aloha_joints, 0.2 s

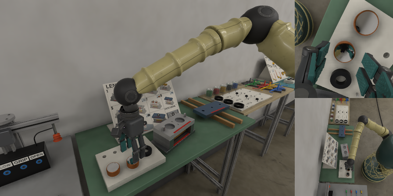R joints 129 2 60 95 -50 -65 -23, 639 213 91, 0 0 -100, 99 13 0, 62. Torso joints 507. Camera 264 410 475, 75 -54 -38, -59 -81 -2
[2.247, 0.029, 1.053, 1.666, -0.865, -1.131, -0.409, 0.55, 0.507]

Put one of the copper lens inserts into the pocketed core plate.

[2.244, 0.024, 1.050, 1.666, -0.868, -1.119, -0.406, 0.55, 0.507]
